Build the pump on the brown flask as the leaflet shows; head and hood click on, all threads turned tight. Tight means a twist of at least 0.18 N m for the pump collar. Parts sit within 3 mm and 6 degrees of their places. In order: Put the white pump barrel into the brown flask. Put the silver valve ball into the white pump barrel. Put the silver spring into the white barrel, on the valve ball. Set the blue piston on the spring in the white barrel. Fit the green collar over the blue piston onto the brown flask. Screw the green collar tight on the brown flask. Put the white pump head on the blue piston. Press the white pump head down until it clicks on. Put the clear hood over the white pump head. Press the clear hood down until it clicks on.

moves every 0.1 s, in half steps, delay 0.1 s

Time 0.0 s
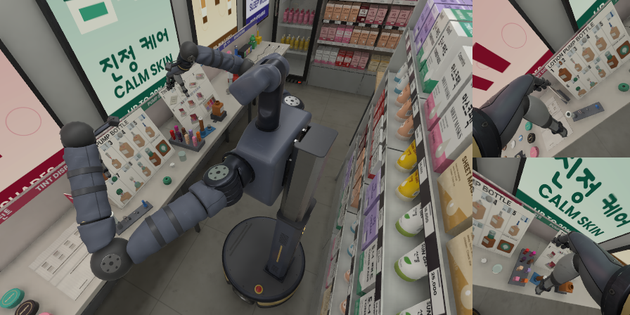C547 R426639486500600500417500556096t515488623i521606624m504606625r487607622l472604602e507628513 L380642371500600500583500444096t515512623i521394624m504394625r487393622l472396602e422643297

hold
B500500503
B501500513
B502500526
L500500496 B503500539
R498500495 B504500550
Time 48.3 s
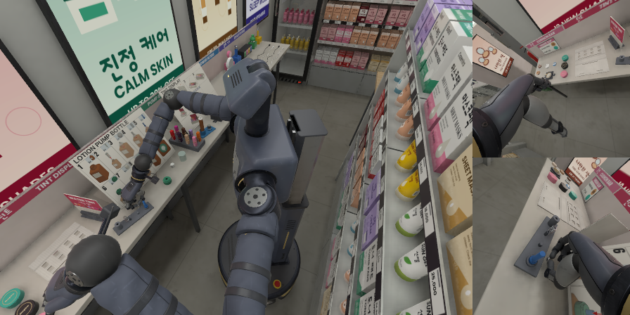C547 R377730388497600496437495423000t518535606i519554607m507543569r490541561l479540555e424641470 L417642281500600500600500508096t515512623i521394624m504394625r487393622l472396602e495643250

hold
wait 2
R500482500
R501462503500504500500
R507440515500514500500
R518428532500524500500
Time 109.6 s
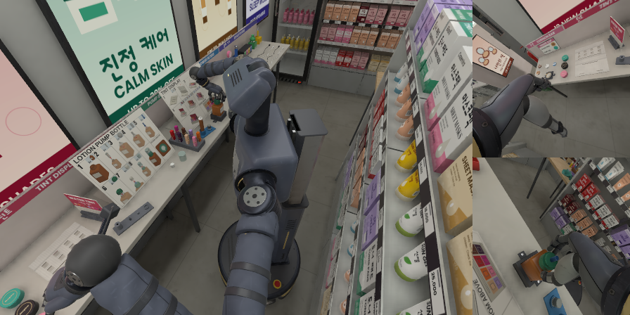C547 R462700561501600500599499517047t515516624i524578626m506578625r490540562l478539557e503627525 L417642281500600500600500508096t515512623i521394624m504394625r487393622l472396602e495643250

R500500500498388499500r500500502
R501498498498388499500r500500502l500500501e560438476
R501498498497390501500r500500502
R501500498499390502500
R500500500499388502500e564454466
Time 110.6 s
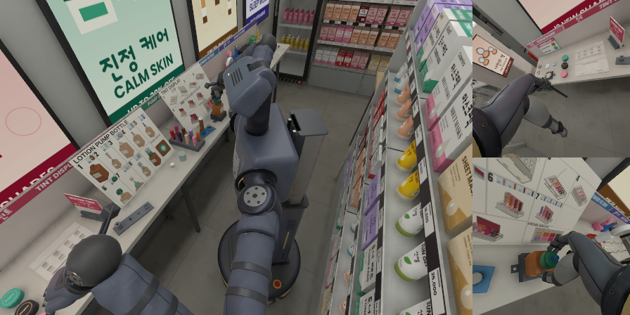C547 R462700560501600500444501583047t515516624i524578626m506578625r490540566l478539559e529600511 L417642281500600500600500508096t515512623i521394624m504394625r487393622l472396602e495643250

Re458470493
Re463476495
Re470482495
Re474486497
hold
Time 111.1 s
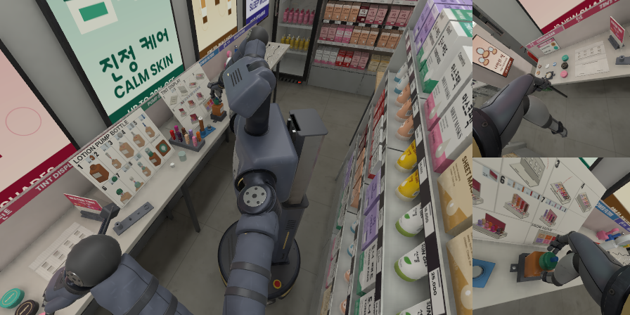C547 R462700561501600500439501579047t515516624i524578626m506578625r490540566l478539559e519592509 L417642281500600500600500508096t515512623i521394624m504394625r487393622l472396602e495643250

R500500500e480492497
Re478490496
R500500500500486500500t500505500i500495500m500495500
R500500500500462500500
R502502501498458499500t500505500i500495500m500495500
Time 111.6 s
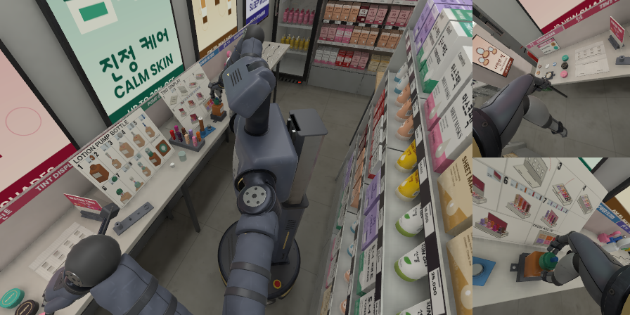C547 R462700561501600500433500575043t515518625i524576626m506575625r490540566l478539559e515590508 L416642281500600500600500508096t515512623i521394624m504394625r487393622l472396602e495643250

Rt500505500i500494500m500495500
R500500500500496500500i500494500m500499500
Rt500502499i500499499m500499499
R498500499500516500500t500507499i499498499m500497499r500500499l501501499
R500500500500540500500t501511498i499496499m500495499r500500497l501500497
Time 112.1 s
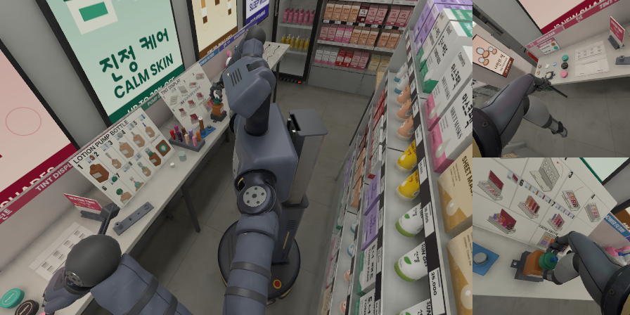C547 R462700561501600500424501565037t515520625i524572625m506572625r490540566l478539559e516591509 L416642281500600500600500508096t515512623i521394624m504394625r487393622l472396602e495643250

R500500500502566501500t501512498i499495499m500494499l501500497
R498500499502592501500t502512498i499494499m500493498r500500497l501500497
R498500499500606500500i499493499r500500497l501501497
R498500499501612498500e421498500
R500500500501612498500i499494499r500500497l500500498
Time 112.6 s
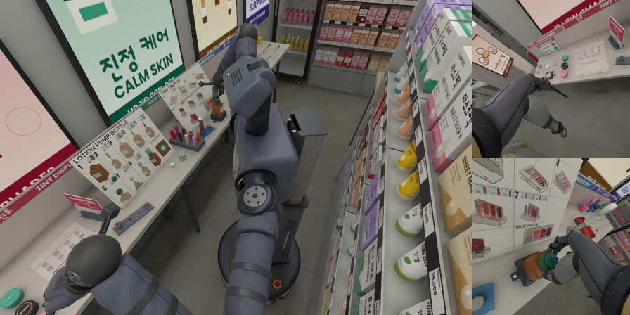C547 R462700561500600500489500599035t514522624i524571625m506572625r490540561l479540555e507589508 L417642281500600500600500508096t515512623i521394624m504394625r487393622l472396602e495643250

R500502500501612498500l500500498
R500502500500612500500r500501497l500500498
R500500500500612500500
R500500500500612500500
R500502500501612498500t503512498r499501499l500501499
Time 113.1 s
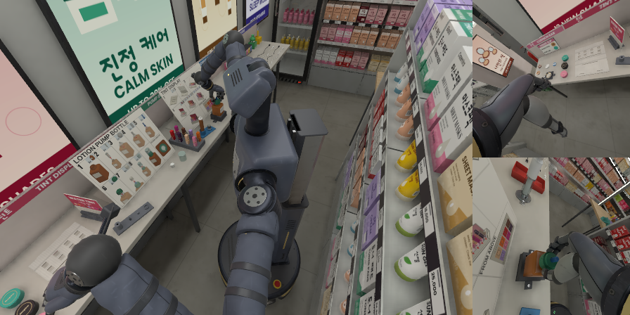C547 R462700561500600500580500560035t514521624i524571625m506572625r490541557l479540552e493597513 L417642281500600500600500508096t515512623i521394624m504394625r487393622l472396602e495643250

R500502500501612498500
R502502501500612500500
R502502501500612500500r500501499l500501499
R502502501500610500500
R502502501500600500500
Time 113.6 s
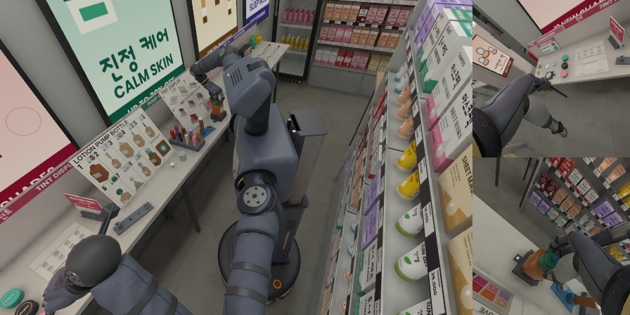C547 R462700561501600500592499461035t515522625i524571625m506571625r490542556l478541551e487615520 L417642281500600500600500508096t515512623i521394624m504394625r487393622l472396602e495643250

R502500501500580500500
R503500499500552500500
R501500498500524500500
hold
hold
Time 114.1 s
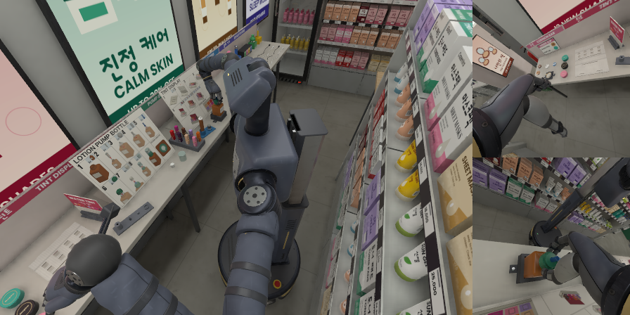C547 R462700561501600499560499420035t515521625i524571625m506571625r490542556l478542551e488624523 L417642281500600500600500508096t515512623i521394624m504394625r487393622l472396602e495643250

R502500501
Rt501506499i500497499m500497499
R500500500500498500500t499500500i500500501m500499500
Rt500499500i500502500m500502500
R500500500500498500500t500498500i500503500m500503500
R500500500500484500500t500497500i500504500m500504500
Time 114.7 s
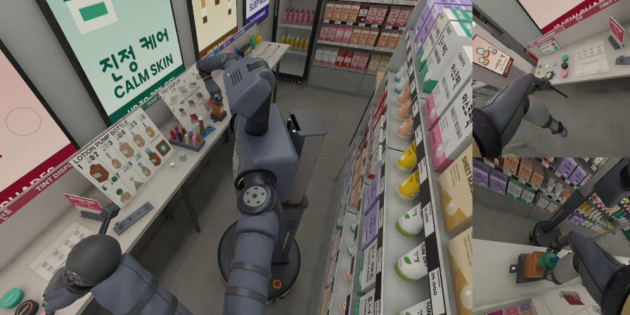C547 R462700561501600499561499421037t515520625i524572626m506572625r490542556l478542551e488624523 L417642281500600500600500508096t515512623i521394624m504394625r487393622l472396602e495643250

R500500500500462500500t500495500i500505500m500505500r500499502l500499501
R501500498500434500500t500497500r500497503l501498505
R501498498500408500500r500499506l500499504
R501498498500392500500r500500504l501498504
R501498498500388500500r500500503l500499504
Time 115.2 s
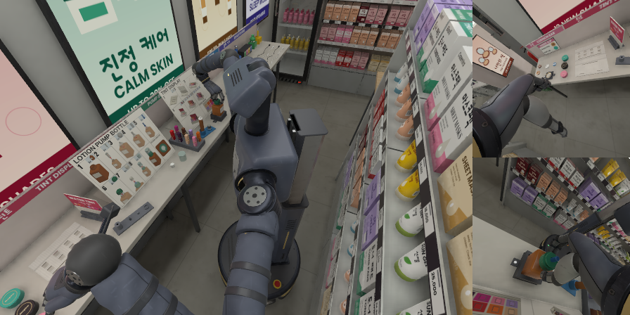C547 R462701561501600500590499456047t515516625i524578626m506578625r490540560l478540554e487618521 L417642281500600500600500508096t515512623i521394624m504394625r487393622l472396602e495643250

R501498498498390499500r500500502l501499504
R500498500498390499500r500500502
R500500500500388500500r500500502
R500500500499388502500r500500502
R501498498497390501500r500500502
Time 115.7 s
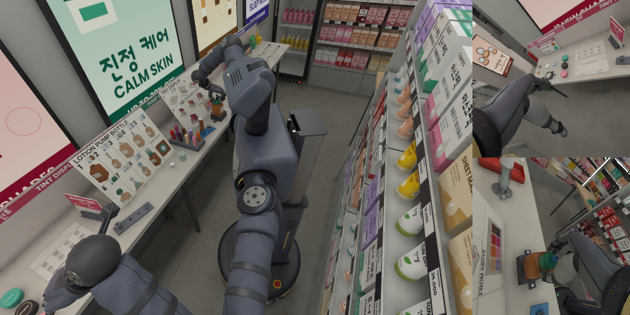C547 R462701561501600500583499555048t515515625i524578626m506578625r490540564l479539559e491600514 L417642281500600500600500508096t515512623i521394624m504394625r487393622l472396602e495643250

R500498500500390500500
R499500502500388500500
R498500499499388502500
R498500499499388502500
R500500500497390501500
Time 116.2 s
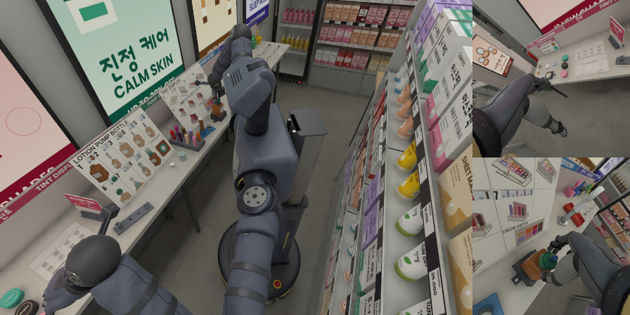C547 R462700561501600500495500600048t515515625i524578626m506578625r490540566l479539559e503588508 L416642281500600500600500508096t515512623i521394624m504394625r487393622l472396602e495643250

R499500502498400499500t500505500i500494500m500495500
R499500502500420500500
R497500501499448502500t500505500i500494500m500495500
R497500501499478502500t500505500i500494500m500495500
Rt500505500i500494500m500495500
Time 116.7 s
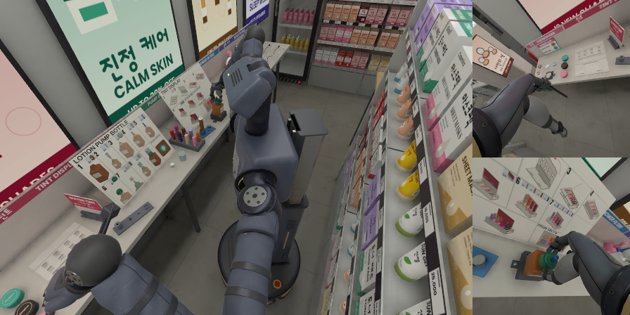C547 R462701561501600499424501565038t515520625i524573626m506573625r490540566l479539559e515592509 L417642281500600500600500508096t515512623i521394624m504394625r487393622l472396602e495643250

Rt500501500i500498500m500499500
R500500500500516500500t500506499i499497499m500498499r500500499
R500500500500540500500t500511497i499495498m500496498r500500497l500501498
R500500500502568501500t501513497i499493498m500495498l501500497
R498500499502592501500r500500497l501500497
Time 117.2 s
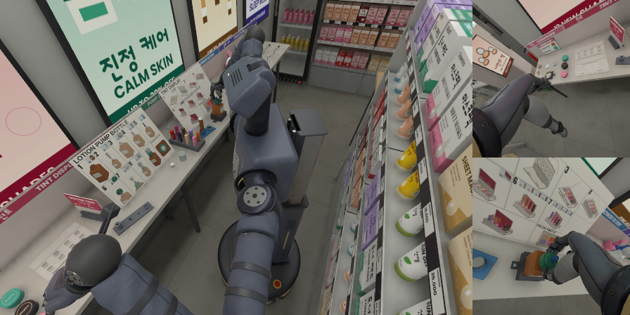C547 R462701561501600499432501573035t514521625i524571626m506572625r490540565l479539559e514591509 L417642281500600500600500508096t515512623i521394624m504394625r487393622l472396602e495643250

R498498499501606498500r500500497l501500497e437490498
R500500500501612498500t503511498r500500497
R500502500501612498500r500500497l500500498
R500502500501612498500r500501497l500500498
R500500500500612500500
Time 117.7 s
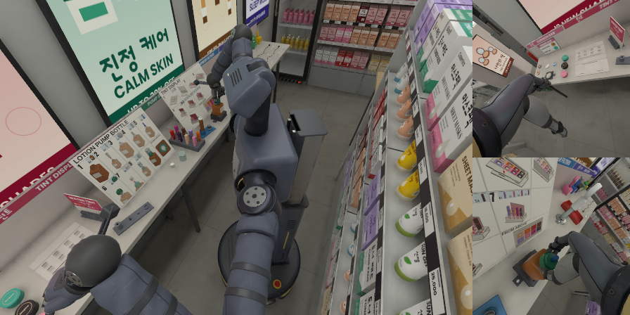C547 R462701561501600500520500598034t515521624i524570625m507571625r490540560l479539554e500591509 L416642281500600500600500508096t515512623i521394624m504394625r487393622l472396602e495643250

R500500500502612501500
R500500500501612498500r499501498l500501499
R500500500501612498500
R500502500500612500500
R502502501500612500500r500501499l500501499
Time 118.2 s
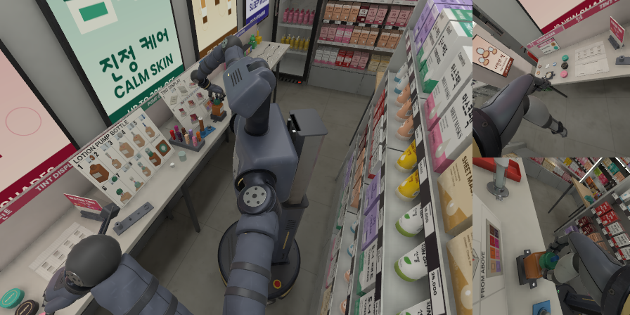C547 R461701561501600500595499532034t515521624i524570625m507571625r490541557l479540552e490605517 L417642281500600500600500508096t515512623i521394624m504394625r487393622l472396602e495643250

R502500501500612500500
R502500501500612500500
R502500501500600500500
R502500501500580500500
R503500499501552498500
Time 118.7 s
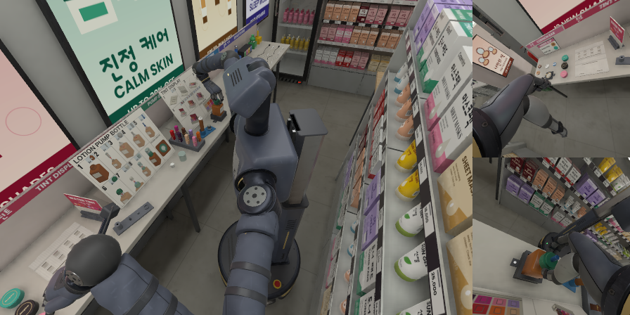C547 R462701561501600499577499437034t515521624i524570625m507571625r490542556l478541551e488622523 L417642281500600500600500508096t515512623i521394624m504394625r487393622l472396602e495643250

R503500499501522498500
R500498500502506501500
hold
hold
hold
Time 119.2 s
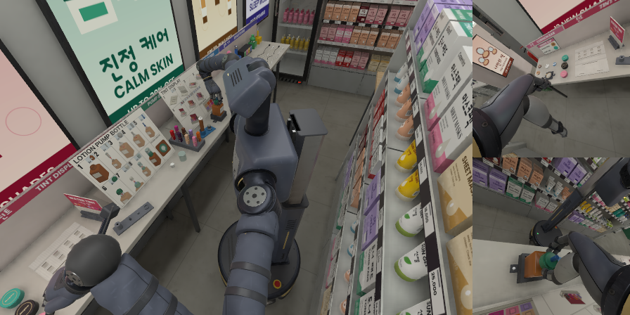C547 R462701561501600500560500420034t515521624i524570625m507571625r490542556l478541551e489625523 L417642281500600500600500508096t515512623i521394624m504394625r487393622l472396602e495643250

R500500500500498500500t501506499i499497499m500497499
Rt499500500i500499500m500499500
R501500498500498500500t500498500i500501500m500502500
R501500498498494499500t500497500i500503500m500503500
R500500500498474499500t500497500i500504500m500504500
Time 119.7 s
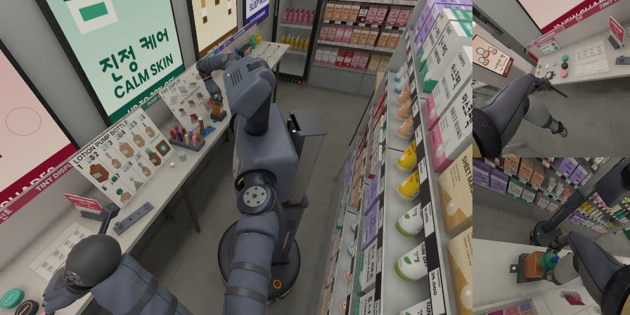C547 R462701561501600500561500421038t515519624i524572626m507573625r490542556l478541551e489625523 L417642281500600500600500508096t515512623i521394624m504394625r487393622l472396602e495643250

R500500500500448500500t500496500i500506500m500504500r500499502l500499502
R500498500500420500500t500498500m500503500r500497503l501498503
R501498498500398500500m500502500r500499506l501499505
R501498498500390500500r500500504
R501498498500388500500r500500503l500500502
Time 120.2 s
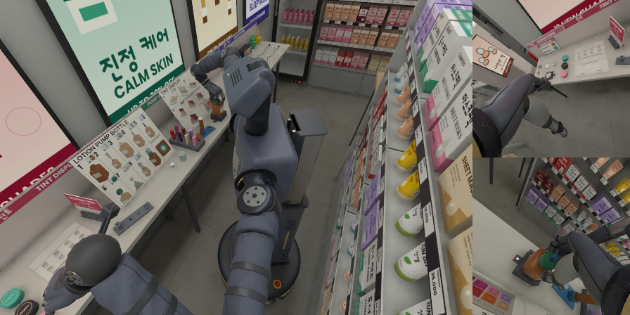C547 R462701561501600500597499476047t515516624i524578625m507577625r490540561l479539555e488617521 L416642281500600500600500508096t515512623i521394624m504394625r487393622l472396602e495643250

R501498498498388499500r500500502l500500502
R501500498498390499500r500500502
R500500500498390499500r500500502l500500502
R500500500498388499500r500500502
R500498500499388502500r500500502l500500501
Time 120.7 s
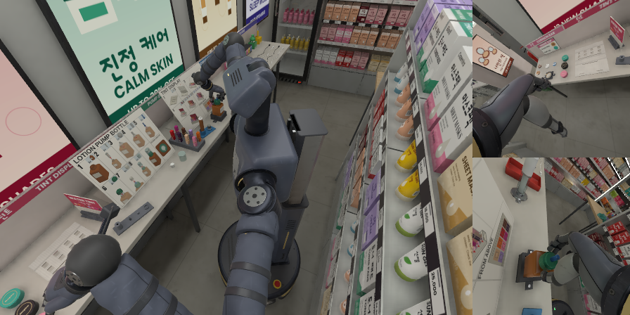C547 R462701561501600500570499571047t515516624i524578625m507578625r490540564l478539558e493599514 L417642281500600500600500508096t515512623i521394624m504394625r487393622l472396602e495643250

R500498500499390502500l501500501
R500500500499390502500
R498500499499388502500
R498500499499388502500
R500500500498392499500t500504500i500495500m500496500
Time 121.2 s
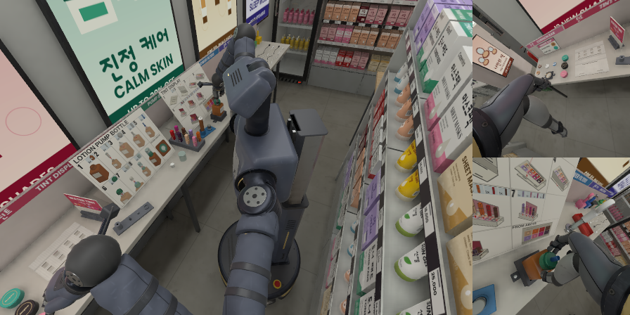C547 R462701561501600500474501597047t515516624i524578625m507578625r490540566l479539559e505589508 L417642281500600500600500508096t515512623i521394624m504394625r487393622l472396602e495643250

R501500503500410500500t500505500m500495500
R499500502499432502500t500505500i500495500m500495500
R497500501499464502500t500504500i500494500m500495500
Rt500504500m499500500
Rt500505499i499497499m500498499
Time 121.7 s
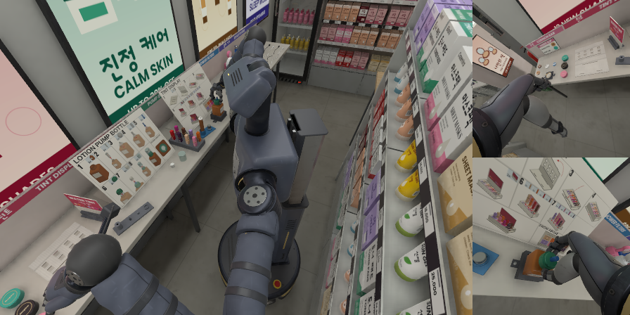C547 R462701561501600500423501564037t515520625i524572626m507572625r490540566l479539559e516592509 L417642281500600500600500508096t515512623i521394624m504394625r487393622l472396602e495643250

R499500497500506500500t501516496i499494498m500494498r500500497l500500498
R500500500500524500500t502524494i498489497m500489497
R500500500500546500500t501518496i499491498m500492498r500500497l501500497
R498498499500570500500t502518496i499489498m500490497r500500497
R498498499502590501500r500500497l501500498e455488496
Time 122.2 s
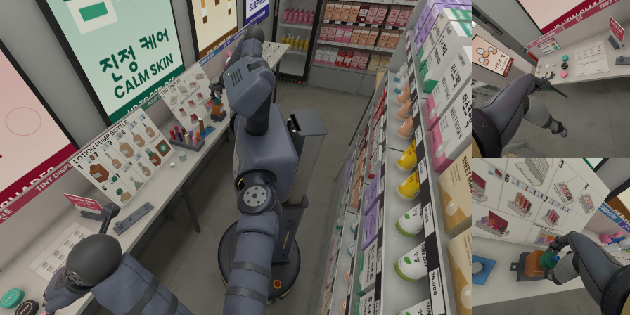C547 R462701561501600499440501580034t514523624i524572625m506572625r490540563l479539557e514591509 L417642281500600500600500508096t515512623i521394624m504394625r487393622l472396602e495643250

R498500499503598499500t503519495i498489498r500500497l500500498
R501500498501598498500t504522494i498488497m499489496r500500497l500500498
R500500500501598498500t504525493i498487497m499487496l500500498e451516512
R500502500500598500500t505526492i498486496r500501497l500501498
R500502500500598500500l500501498
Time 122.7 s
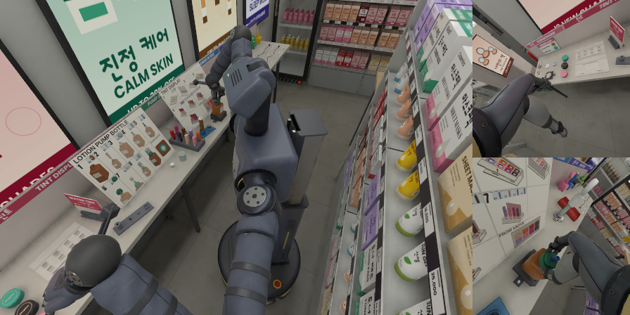C547 R462701561501600500526500597033t514523624i524571625m506571625r490540559l479540553e501591509 L416642281500600500600500508096t515512623i521394624m504394625r487393622l472396602e495643250

R500500500501598498500
R500500500501598498500
R500500500500598500500r499501499l500501499
R502500501500598500500
R502500501500596500500
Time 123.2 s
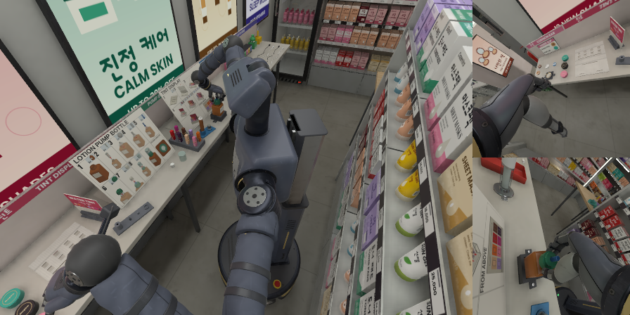C547 R461701561501600500592499539033t515523624i524571625m506571625r490541557l478541551e492603516 L416642281500600500600500508096t515512623i521394624m504394625r487393622l472396602e495643250

R502500501500580500500r500502499
R502500501500564500500
R502500501500560500500
R502500501501562498500
R502500501501560498500
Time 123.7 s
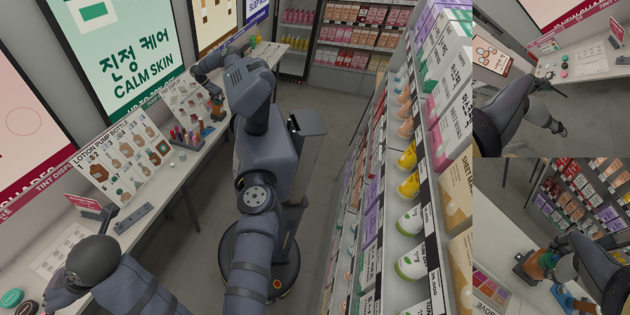C547 R462701561500600500596499471033t515523624i524571625m506571625r490543556l478541551e489615521 L417642281500600500600500508096t515512623i521394624m504394625r487393622l472396602e495643250

R502500501500556500500
R502500501500552500500
R503500499500548500500
R503498499500544500500t510526492m499486495
R501498498500538500500t513526492i497488497
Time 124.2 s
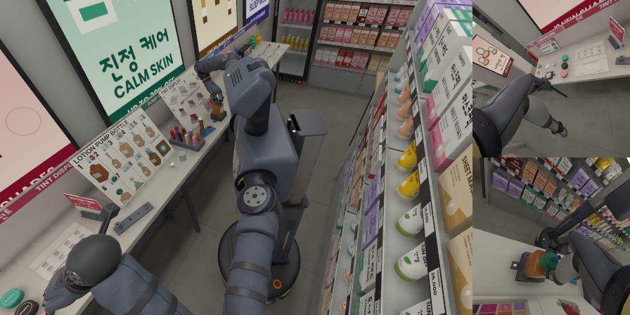C547 R462701561501600500571499430032t509523623i525569625m507571625r490543556l478541551e489624523 L417642281500600500600500508096t515512623i521394624m504394625r487393622l472396602e495643250

R501498498500524500500
Rt516527492
hold
hold
Rt509514498i498494499m500493498
R499500497500504500500t499500500i500499500m500499500
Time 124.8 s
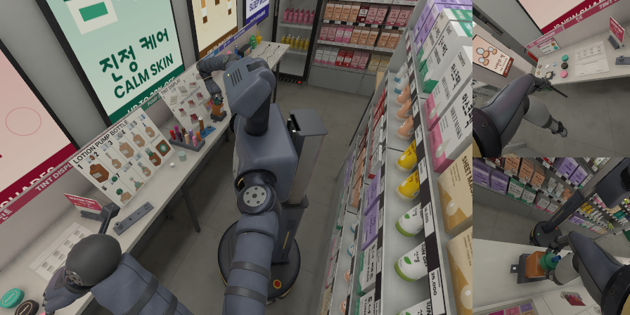C547 R462701561501600499561499421032t509523624i525569625m506571625r490543556l478541551e489626524 L417642281500600500600500508096t515512623i521394624m504394625r487393622l472396602e495643250

Rt499499500i500501500m500501500
R500498500500504500500t500498500i500503500m500503500
R500488500t501497500i500504500m500504500
R500474500t503493500i500508500m500508500r500499502l500499501
R500456500t505494500i499507500m500505500r500496503l501497503
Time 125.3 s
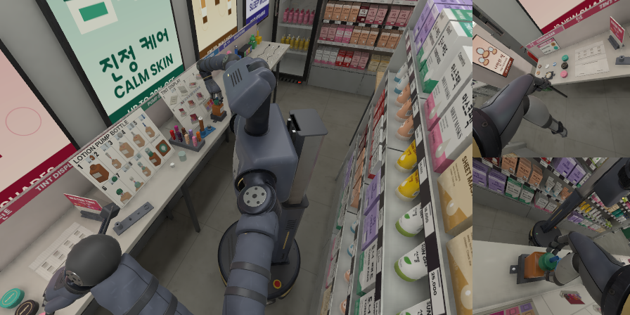C547 R462700561501600499560499420040t508519624i525573625m507575626r490543556l478541551e489625523 L417642281500600500600500508096t515512623i521394624m504394625r487393622l472396602e495643250

R500444500t505496500r500499505l501498505
R500452500t504499500i499502500r500499504
R500470500r500501505l500500502
R502486501l500500502
Rr500500503
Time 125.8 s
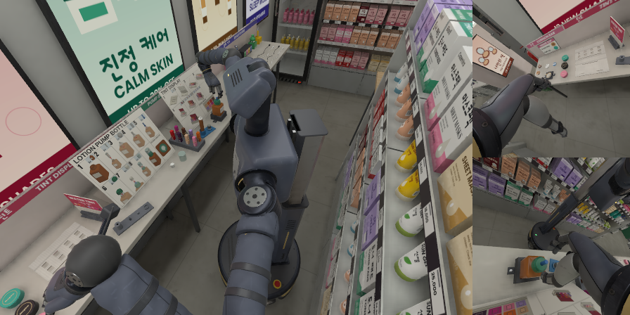C547 R462689561501600499560499420051t514514624i524579625m507579626r490541563l479539556e490619522 L417642281500600500600500508096t515512623i521394624m504394625r487393622l472396602e495643250

R500500500t501500501r500500502l500500502
hold
Rr500499501l501500502
Rr500499501
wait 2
R500500500500478500500t500505500i500495500m500495500
R500500500500452500500
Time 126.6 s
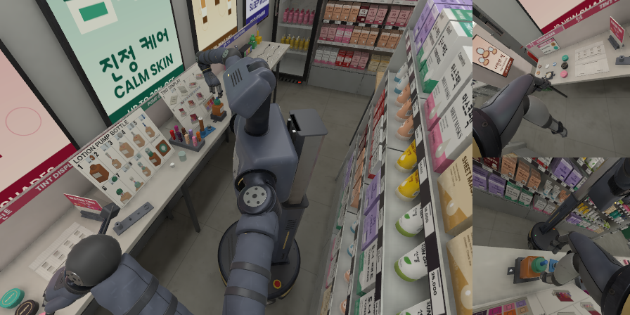C547 R462689561501600499560499420051t515514625i524579625m507579626r490540566l479539559e490618522 L417642281500600500600500508096t515512623i521394624m504394625r487393622l472396602e495643250

R498498499500426500500t500503499i499499500m500498499
R498498499500408500500t501512498i499495500m500494499r500500499l500500499
R501498498500402500500t500506499i499497500m500497499r499500500l500501500
R503498499500400500500t501514498i500492499m499493499r500500498l500501498
R502498501498400499500t500495501i501502500m500502501r500500501l500500501
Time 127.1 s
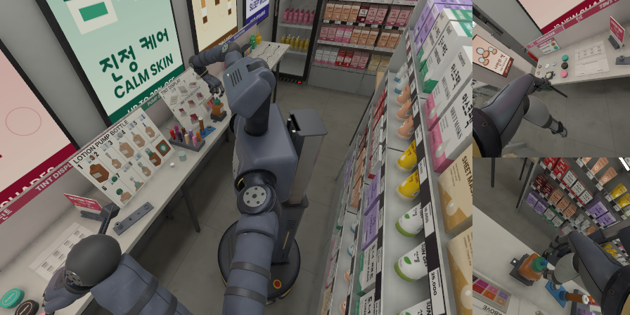C547 R462689561501600500597499476033t515525624i523572625m507572625r490540565l479539559e490609519 L416642281500600500600500508096t515512623i521394624m504394625r487393622l472396602e495643250

R500500500498400499500
R498500499500400500500t499491501m500504501
R501498498499400502500
R501498498497402501500
R501500498498402499500
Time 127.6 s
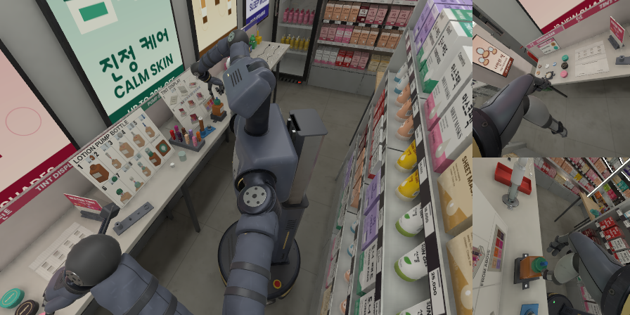C547 R462689561501600500577499564039t515520624i524574625m506574625r490540566l479539560e500595512 L416642281500600500600500508096t515512623i521394624m504394625r487393622l472396602e495643250

R500500500500400500500
R500500500499402502500
R500500500499418502500
R500500500500440500500
R500500500500468500500
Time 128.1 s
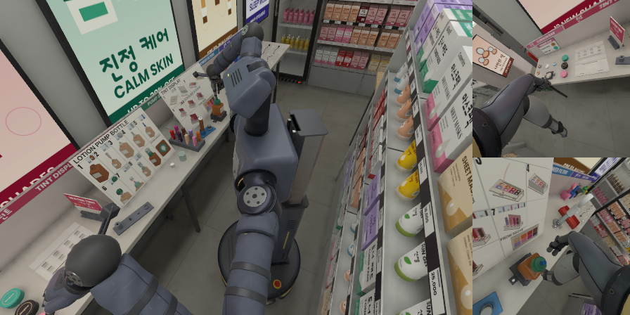C547 R462689561501600499500501600040t515520624i524574625m506574626r490540566l479539560e514587506 L417642281500600500600500508096t515512623i521394624m504394625r487393622l472396602e495643250

hold
hold
hold
R500500500500500500500
Re522516510
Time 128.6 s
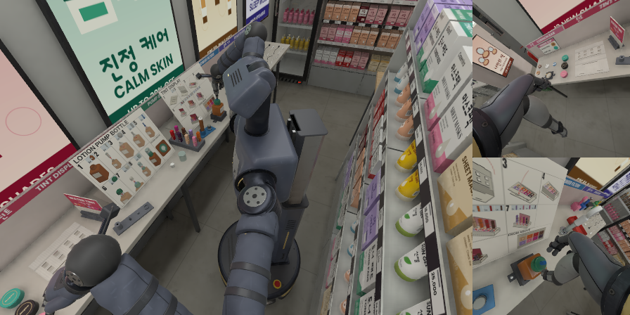C547 R462689561501600500486501599040t515520624i524574625m506574626r490540566l479539560e517587505 L417642281500600500600500508096t515512623i521394624m504394625r487393622l472396602e495643250

Re545534517
Re552546520
Re549548518
Re547550517
Re545554517
